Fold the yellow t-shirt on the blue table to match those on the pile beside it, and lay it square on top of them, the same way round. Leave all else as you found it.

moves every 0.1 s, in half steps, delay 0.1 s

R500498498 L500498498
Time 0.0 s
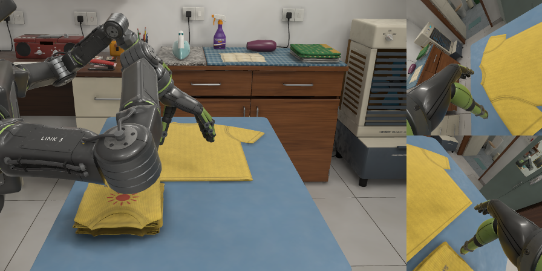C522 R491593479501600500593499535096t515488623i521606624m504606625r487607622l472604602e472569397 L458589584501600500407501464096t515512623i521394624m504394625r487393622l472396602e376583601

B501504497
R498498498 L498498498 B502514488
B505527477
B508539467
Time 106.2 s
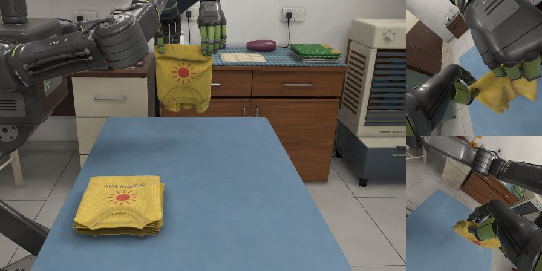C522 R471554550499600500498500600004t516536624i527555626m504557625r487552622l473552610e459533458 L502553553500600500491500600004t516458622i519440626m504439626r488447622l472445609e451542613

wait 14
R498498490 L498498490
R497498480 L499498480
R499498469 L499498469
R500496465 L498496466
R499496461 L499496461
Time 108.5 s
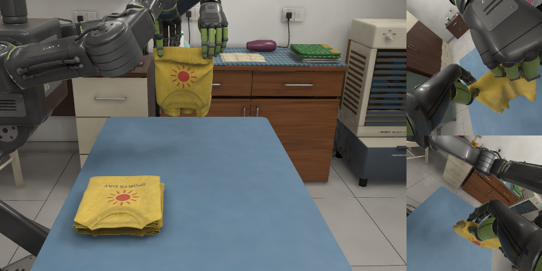C522 R472554537499600500498500600004t516536624i527555626m504557625r487552622l473552610e456535448 L502553540500600500491500600004t516458622i519440626m504439626r488447622l472445609e453541604

R501498451 L499496451500498500500
R501498451 L499498453
R501498451 L499498451
R500498455 L499498453
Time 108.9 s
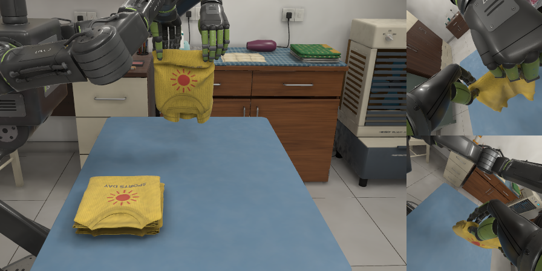C522 R473554526500600500498500600004t516536624i527555626m504557625r487552622l473552610e453537439 L503553529499600500490500600004t516458622i519440626m504439626r488447622l472445609e455539597

R498496457 L498498457
R499496461 L498498464
R501498467 L499498467
R500498475 L498498474
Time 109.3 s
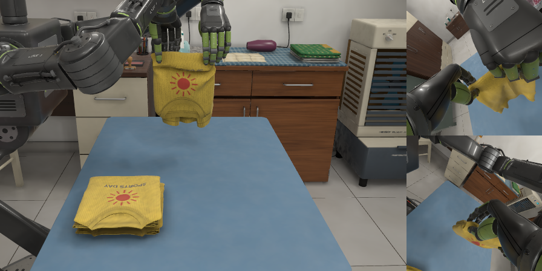C522 R473553517500600500498500600004t516536624i527555626m504557625r487551622l473552610e449539432 L503553519499600500490500600004t516458622i519440626m504439626r488447622l472445609e456538589

R498498482 L497498480
R498498490
L498498498
hold
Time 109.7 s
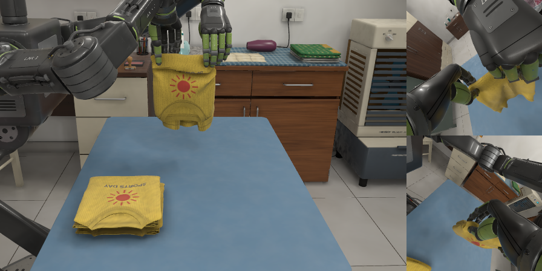C522 R473554512500600500498500600004t516536624i527555626m504557625r487551622l473552610e448540429 L503553514499600500490500600004t516458622i519440626m504439626r488447622l472445609e456537584

hold
hold
hold
hold
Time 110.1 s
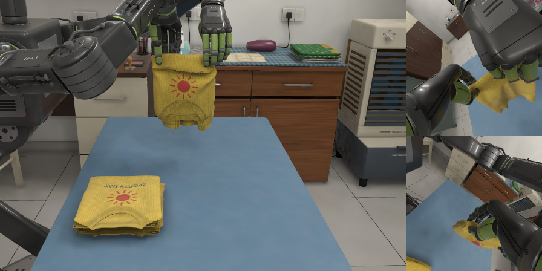C522 R473554512500600500498500600004t516536624i527555626m504557625r487551622l473552610e448540429 L503553514499600500490500600004t516458622i519440626m504439626r488447622l472445609e456537584

R497496503 L497498505
hold
hold
R497498503
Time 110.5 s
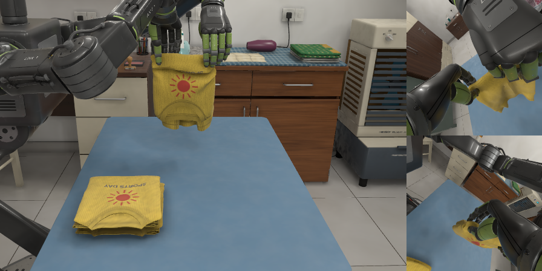C522 R473553512500600500498500600004t516536624i527555626m504557625r487551622l473552610e448540429 L503553515499600500490500600004t516458622i519440626m504439626r488447622l472445609e456537585

hold
hold
B499498500
B497492500
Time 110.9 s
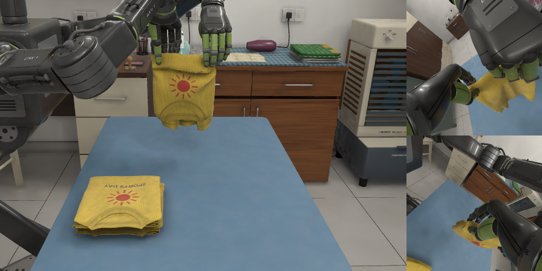C522 R473553512500600500498500600004t516536624i527555626m504557625r487551622l473552610e448540429 L503553515499600500490500600004t516458622i519440626m504439626r488447622l472445609e456537585

B494483500
B491474500
R496498491 B488466500
B485459500
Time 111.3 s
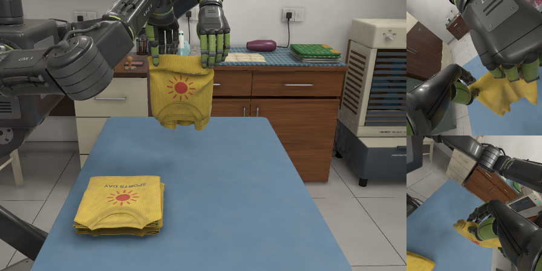C522 R471553507500600499498501600004t516536624i527555626m504557625r487551622l473552610e446540423 L502553509499600500490500599004t516458622i519440626m504439626r488447622l472445609e454537578

B483453500
B481447500
B479443500
L498498498 B478440500
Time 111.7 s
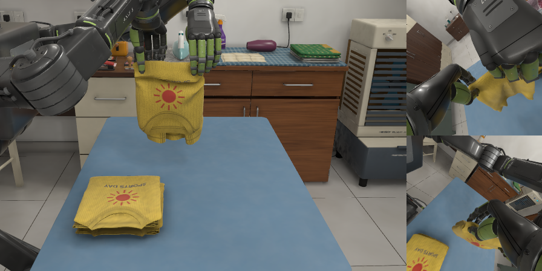C522 R465553486500600500498500600004t516536624i527555626m504557625r487551622l473552610e440540402 L495553488499600500490500600004t516458622i519440626m504439626r488447622l472445609e447537558

B478439500
B478439500
B478439501
B479442501
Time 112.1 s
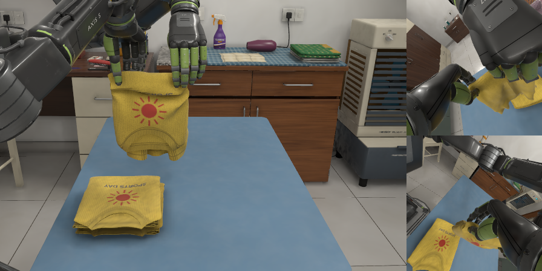C522 R457553458500600500498500600004t516536624i527555626m504557625r487551622l473552610e431540375 L487553461499600500490500600004t516458622i519440626m504439626r488447622l472445609e439537530

B480444500
B482450500
B484457500
B486463500
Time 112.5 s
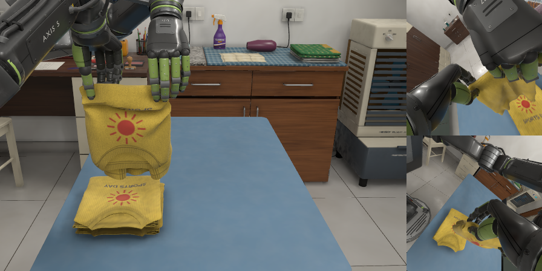C522 R449553433500600500498500600004t516536624i527555626m504557625r487551622l473552610e424540351 L479553436499600500490500599004t516458622i519440626m504439626r488447622l472445609e431537506

B489470500
B493478500
B496488500
hold
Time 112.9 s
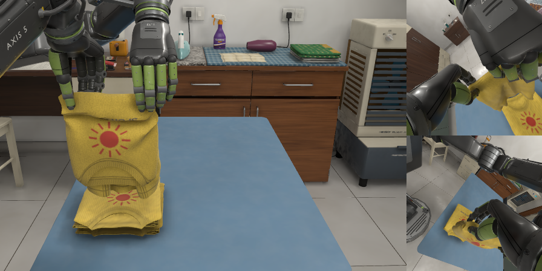C522 R445553419500600500498500600004t516536624i527555626m504557625r487551622l473552610e420540337 L475553422499600500490500599004t516458622i519440626m504439626r488447622l472445609e427537493

hold
hold
hold
hold
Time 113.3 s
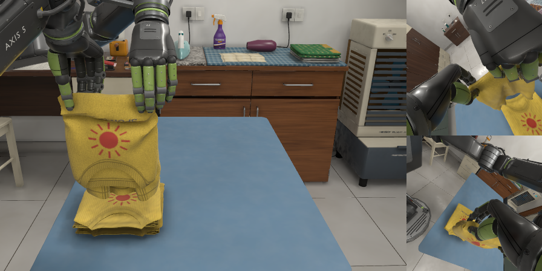C522 R445553420500600500497500600004t516536624i527555626m504557625r487551622l473552610e420540337 L475553423499600500490500599004t516458622i519440626m504439626r488447622l472445609e427537492

hold
hold
hold
hold
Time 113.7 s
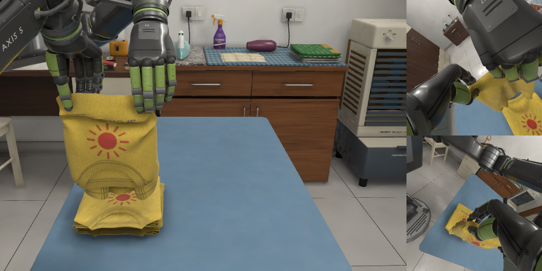C522 R445553419500600500498500600004t516536624i527555626m504557625r487551622l473552610e419540336 L475553421499600500490500599004t516458622i519440626m504439626r488447622l472445609e427537491

hold
L496498501
hold
hold
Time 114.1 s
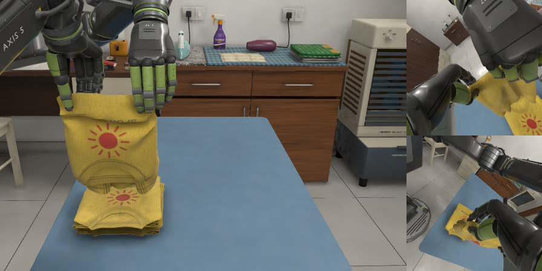C522 R445553419500600500498500600004t516536624i527555626m504557625r487551622l473552610e419540336 L475553422499600500490500599004t516458622i519440626m504439626r488447622l472445609e427537491

hold
hold
hold
hold
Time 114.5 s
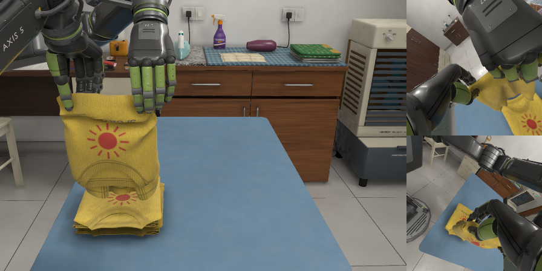C522 R445553419500600500498500600004t516536624i527555626m504557625r487551622l473552610e419540336 L475553422499600500490500599004t516458622i519440626m504439626r488447622l472445609e427537491

hold
hold
hold
hold
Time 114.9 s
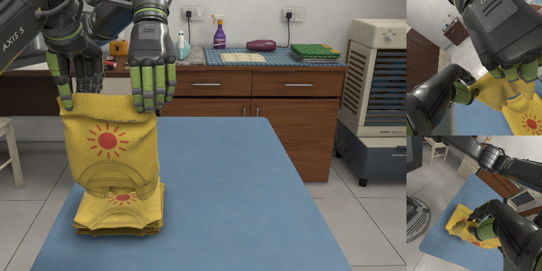C522 R445553419500600500498500600004t516536624i527555626m504557625r487551622l473552610e419540336 L475553422499600500490500599004t516458622i519440626m504439626r488447622l472445609e427537491

hold
hold
hold
hold
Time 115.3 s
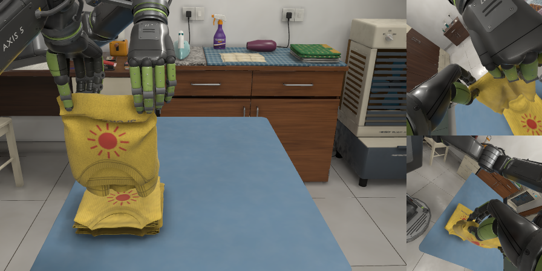C522 R445553419500600500498500600004t516536624i527555626m504557625r487551622l473552610e419540336 L475553422499600500490500599004t516458622i519440626m504439626r488447622l472445609e427537491

hold
hold
hold
hold
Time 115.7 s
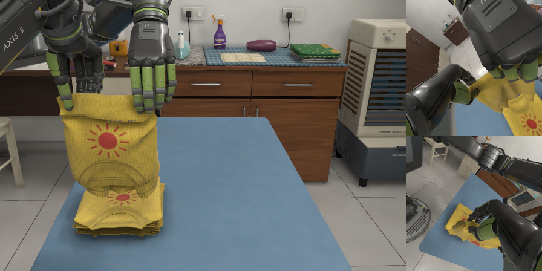C522 R445553419500600500498500600004t516536624i527555626m504557625r487551622l473552610e419540336 L475553422499600500490500599004t516458622i519440626m504439626r488447622l472445609e427537491

R497498495 L497498495
R495498489 L495498489
R494500483 L494498485
R496500481 L496500482
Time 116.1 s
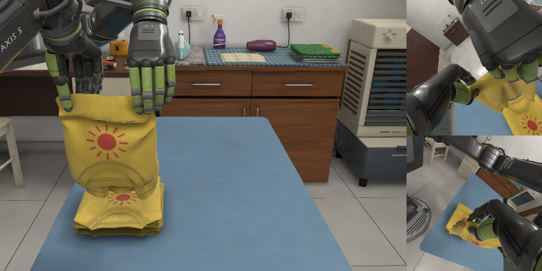C522 R445553418500600500498500600004t516536624i527555626m504557625r487551622l473552610e419540335 L474553420499600500490500599004t516458622i519440626m504439626r488447622l472445609e427537490

R496502481 L496500481
R496502481 L496500481e497492486
R496502481 L496502482e497490488
R496504482 L494502483e497492488
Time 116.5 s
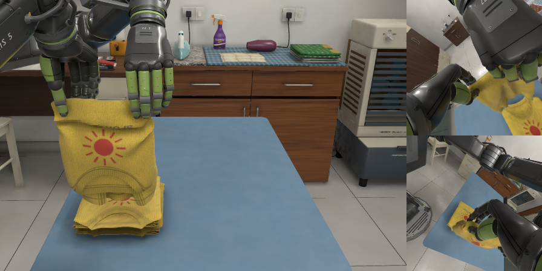C522 R444554413500600500498500600004t516536624i527555626m504557625r487551622l473552610e417542332 L474553416499600500490500599004t516458622i519440626m504439626r488447622l472445609e427536487

R496506482 L494504481e497496486
R496506482 L496506482500500498500e497496488
R494506485 L497506486e498496490
R495508489 L495506489e499496494
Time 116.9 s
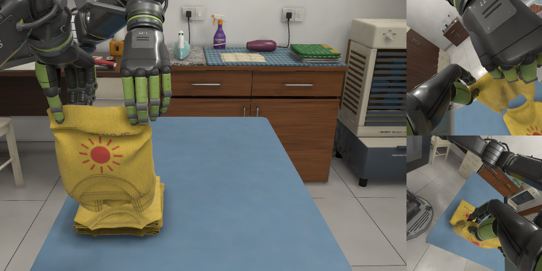C522 R444556408500600500498500600004t516536624i527555626m504557625r487551622l473552610e414543329 L473555411500600500490500599004t516458622i519440626m504439626r488447622l472445609e426535485

R496512491 L493512489e499500496
R496516491 L496516491e501504496
R496520491 L496520493e502506498
R498520492 L496522493e502506500
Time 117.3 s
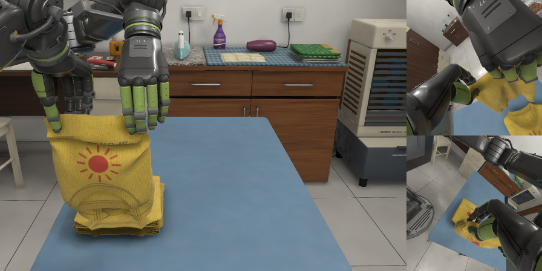C522 R443559406500600500497500600004t516536624i527555626m504557625r487551622l473552610e412545326 L473558408500600500490500599004t516458622i519440626m504439626r488447622l472445609e426535484

R497520495 L497522497
R498516498 L498516498
R497512505 L497510505498502500500
R496506511 L496506511
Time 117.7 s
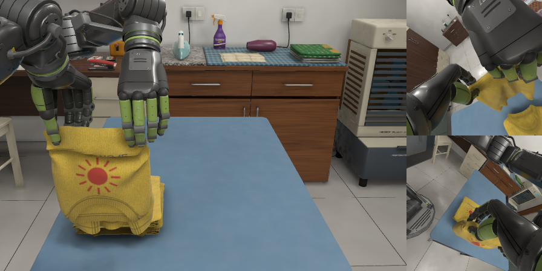C522 R443563404500600500497500600004t516536624i527555626m504557625r487551622l473552610e411548324 L473563407500600500490500599004t516458622i519440626m504439626r488447622l472445609e427536485

R497502521498500498500 L497502523498500498500
R495502532 L495500534
R493500543498500500500 L495500542498500500500
R494500546498500500500 L494500546498500500500
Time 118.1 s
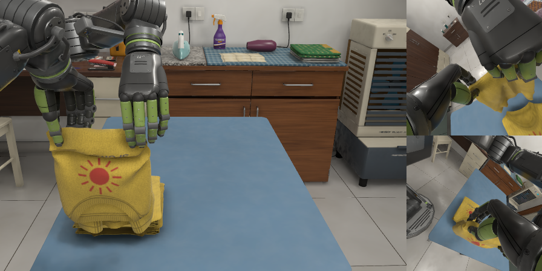C522 R443565408500600499497501600004t516536624i527555626m504557625r487551622l473552610e413548326 L473564411500600499491501600004t516458622i519440626m504439626r488447622l472445609e427538490

R495500550498500500500 L495502550498500500500
R496500552498500498500e524486531 L496502552498500500500
R495502550498500498500 L496502552496500501500
R494504546498500500500 L495504548496500499500
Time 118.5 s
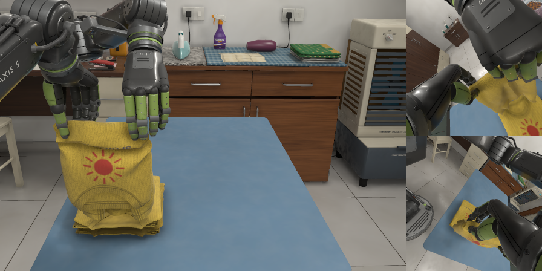C522 R442566418500600497497503600004t516536624i527555626m504557625r487551622l473552610e418546333 L472565421500600497491503600004t516458622i519440626m504439626r488447622l472445609e427541501

R494510545496500501500 L496510544496500499500
R495516542494500499500 L497514542494500499500
R495524542491500498500 L497522542492500500500
R495530542492500500500 L495530542492500500500
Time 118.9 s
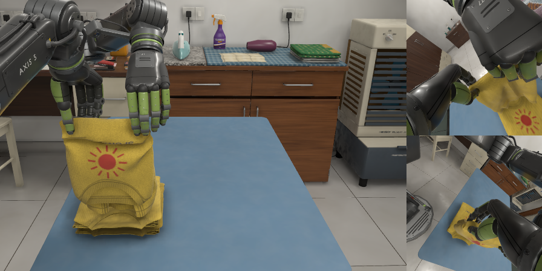C522 R442568428500600494497506600004t516536624i527554626m504557625r487551622l473552610e423544341 L472567431501600494491507599004t516458622i519440626m504439626r488447622l472445609e425545511

R497534542494500499500 L495536542492500500500
R497538540494500499500 L497538542492500500500
R496538538494500499500 L497538540494500499500
R496538538492500500500 L496538538494500499500e480528539
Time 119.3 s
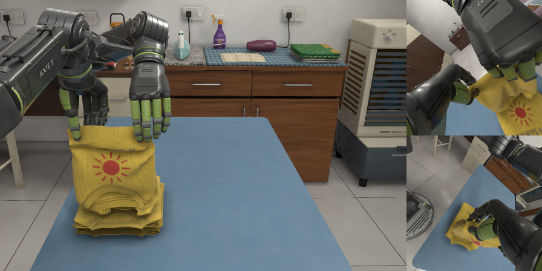C522 R441576437500599488497512599004t515536624i527554626m504556625r487551622l473552610e427545349 L471575440501599487491513599003t516458622i519439626m504439626r488447622l472445609e422553521

R496536538492500500500 L496538538492500500500
R496534538494500499500 L498534535492500500500
R496532536494500499500 L498534535494500499500
R497528531493500497500 L499530531494500499500
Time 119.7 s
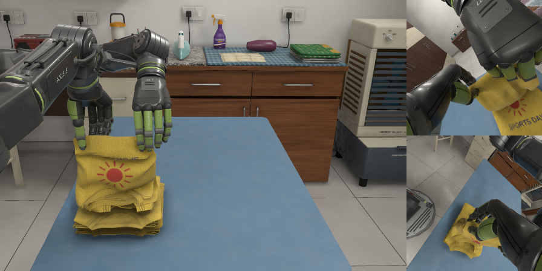C522 R441584445500598482497518598004t515536624i527554625m504556625r487551622l473552610e431547358 L471583448502598482491518598003t516458622i519439626m504439626r488447622l472445609e418560529

R498516517 L498516519
R497506505 L497504505498500500500
R498498498500500500500
hold
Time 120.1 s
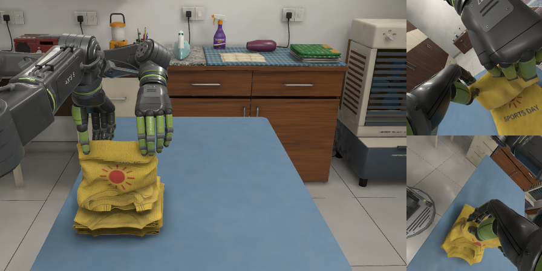C522 R441589449501598479497522598004t515536624i527554625m504556625r487551622l473552610e432548363 L471588452502598479491522597003t516458622i519439626m504439626r488447622l472445609e415564532

hold
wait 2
R499498496
R499498494 L499498496
hold
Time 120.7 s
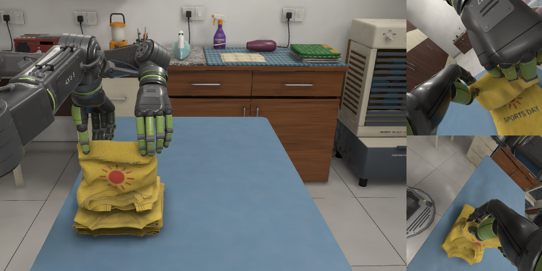C522 R441588449501598478497522598004t515536624i527554625m504556625r487551622l473552610e432548363 L471588452502598479490522597003t516458622i519439626m504439626r488447622l472445609e415564532

Li500520492
hold
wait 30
L498496498
R499492496 L499490496
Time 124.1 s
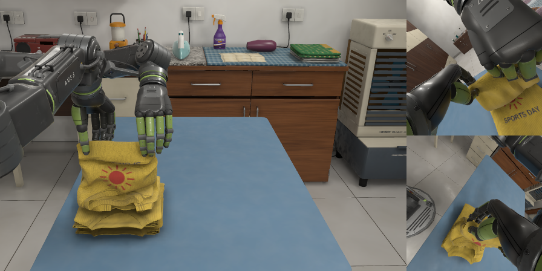C522 R441589449501598478497522598004t515536624i527554625m504556625r487551622l473552610e432548363 L471588452502598479491521597003t516458622i518439626m504439626r488447622l472445609e416564532

R498484492502500500500 L498484492502500500500
R497480488504500499500 L497480488504500499500
R497478486e494486485 L499476488504500499500
R499474486504500501500 L499474486504500499500
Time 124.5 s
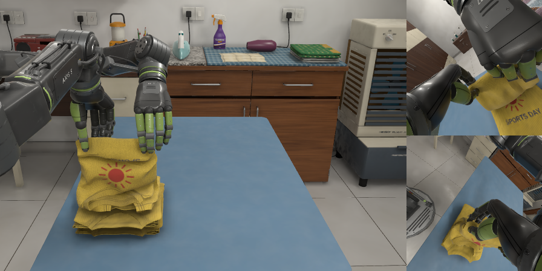C522 R441586447501598480497520598004t515536624i527554625m504556625r487551622l473552610e432547361 L471585450502598480491520598003t516458622i518439626m504439626r488447622l472445609e416562531

R499472486 L499474486504500501500
R498472484504500499500 L500470484504500501500e511474483
R497472480504500499500 L500470482504500499500e511474483
R499470478506500501500 L499468478504500499500e510476481
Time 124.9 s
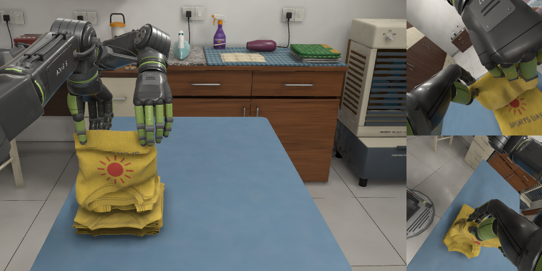C522 R441580444501599483497517598004t515536624i527554625m504556625r487551622l473552610e430544358 L471579447501599483491517598003t516458622i518439626m504439626r488447622l472445609e419558528

R499470476 L499470476506500501500
R499466476506500501500 L499468476506500501500
R498470474506500501500 L498470474506500501500
R500470471506500499500 L500470471506500501500
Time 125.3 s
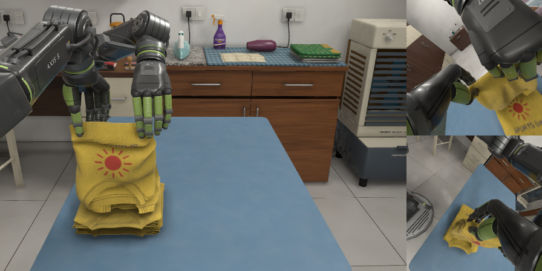C522 R442574439500599487497513599004t515536624i527554625m504556625r487551622l473552610e428543352 L471573442501599487491513599003t516458622i518439626m504439626r488447622l472445609e421552523

R499470469506502499500 L499470469506500499500
R498470466506500501500 L501470467506500499500
R500470463504500501500 L500468463506500501500
R501470461504500501500 L499468459506500501500
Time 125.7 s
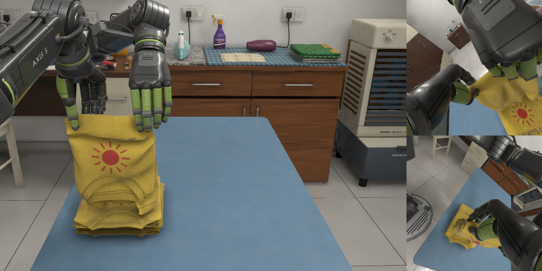C522 R442567432500600492497508600004t515536624i527554625m504556625r487551622l473552610e426543346 L472567435501600492491508599003t516458622i518440625m504440626r488447622l472445609e424547515

R501470459506500501500 L499470459506500499500
R499474459506500501500 L498474457506500499500
R498478457506500499500 L498476457506500501500
R500484457506500499500e475502463 L499482459506500501500
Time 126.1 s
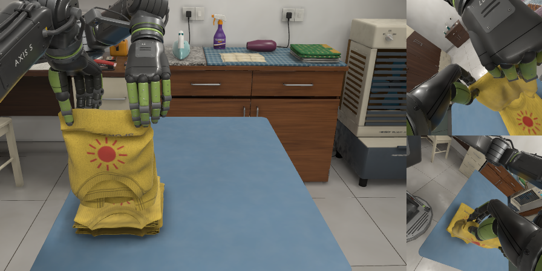C522 R442562423500600496497504600004t515536624i527554625m504557625r487551622l473552610e422543339 L472561426500600497491503600003t516458622i518440625m504440626r488447622l472445609e426541505

R501490459506500501500 L501488459504498499500e501478452
R499494459 L501496459e502484456
R499500459 L499500459502500500500
R501504459 L498506457
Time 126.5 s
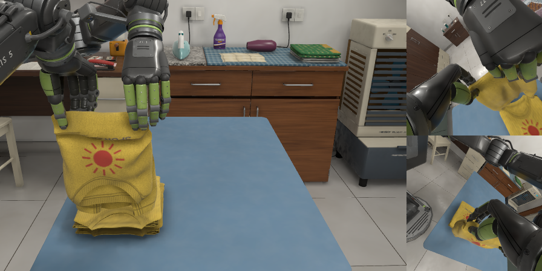C522 R443560414500600500497500600004t515536624i527554625m504557625r487551622l473552610e417545331 L473559417500600500490500600003t516458622i518440625m504440626r488447622l472445609e427537495

R501508459 L498508457
R499510461 L500510463e496496466
R499510469 L499510469e494492475
R497510480 L497508480e496492482
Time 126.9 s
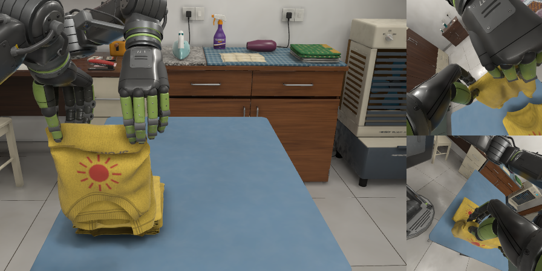C522 R443563405499600500497500600004t515536624i527554625m504557625r487551622l473552610e412547325 L473562407499600500491499600003t516458622i518440625m504440626r488447622l472445609e427536485

R497512488 L498510490e498496490
R499514494 L499514496e499502496
R500514498 L498516498e500504500
R498518500 L498518498e499510504
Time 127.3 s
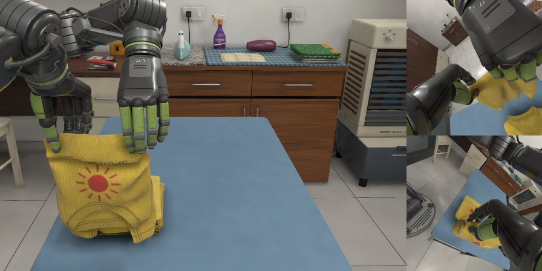C522 R443566402499600500497500600004t515536624i527554625m504557625r487551622l473552610e409549323 L473565405500600500491500600003t516458622i518440625m504440626r488447622l472445609e426535483

R498520500 L498520500e500510502
R498520500 L498522500
R496520501 L496520501
R496518501 L496518501
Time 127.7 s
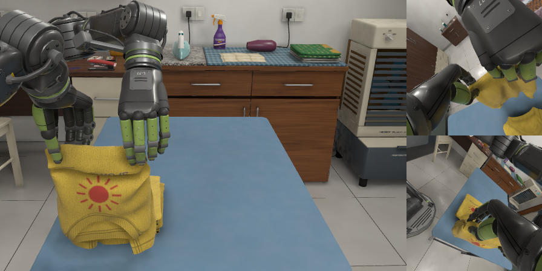C522 R443571401499600500497500600004t515536624i527554625m504557625r487551622l473552610e408551322 L473570404500600500490500600003t516458622i518440625m504440626r488447622l472445609e427537484

R498518502 L498516502
R498516502 L498516502
R498512502 L498514502
R498506500
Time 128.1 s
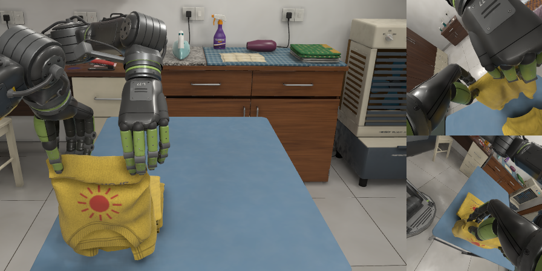C522 R443575401499600500497500600004t515536624i527554625m504557625r487551622l473552610e408553321 L473574404500600500491500600003t516458622i518440625m504440626r488447622l472445609e427539485

hold
R497496503
hold
L497498503
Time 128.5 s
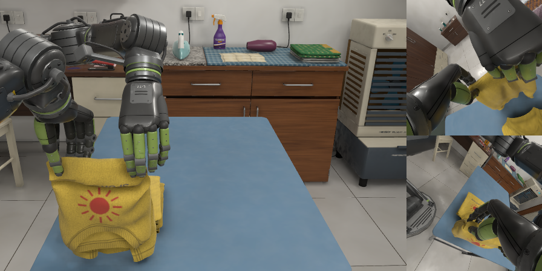C522 R443576401499600500497500600004t515536624i527554625m504557625r487551622l473552610e407554321 L473575404500600500490500600003t516458622i518440625m504440626r488447622l472445609e427540485

hold
hold
R497498505
hold
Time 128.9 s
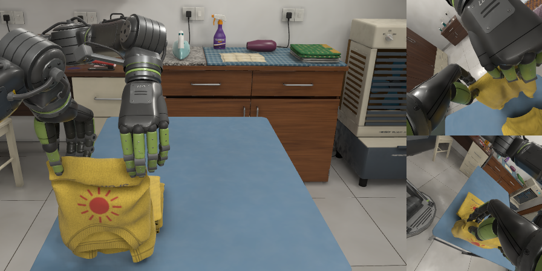C522 R443576401499600500497500600004t515536624i527554625m504557625r487551622l473552610e407554321 L473575404500600500490500600003t516458622i518440625m504440626r488447622l472445609e427540485

hold
hold
hold
hold
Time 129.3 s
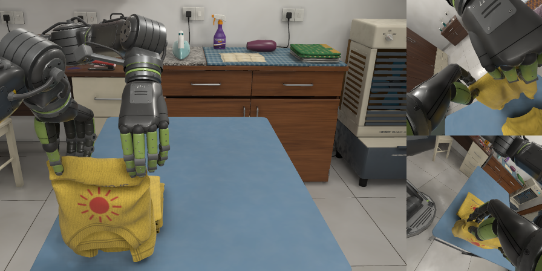C522 R443576402499600500497500600004t515536624i527554625m504557625r487551622l473552610e408554321 L473575404500600500490500600003t516458622i518440625m504440626r488447622l472445609e427540485

hold
hold
hold
hold
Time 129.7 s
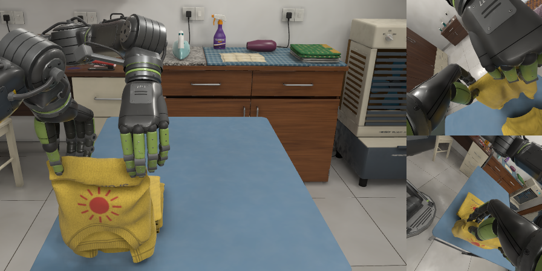C522 R443576402499600500497500600004t515536624i527554625m504557625r487551622l473552610e408554321 L473575404500600500490500600003t516458622i518440625m504440626r488447622l472445609e427540485

hold
R498498502
R498502502 L498502502
R499506504 L499506504
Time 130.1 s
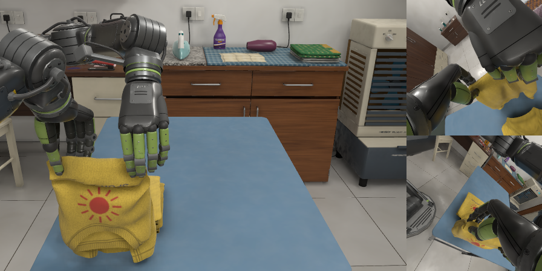C522 R443576402499600500497500600004t515536624i527554625m504557625r487551622l473552610e408554321 L473575404500600500490500600003t516458622i518440625m504440626r488447622l472445609e427540485

R497508505 L497508505
R497510507 L497510507
R497512507 L498512509
R498512509 L498512509
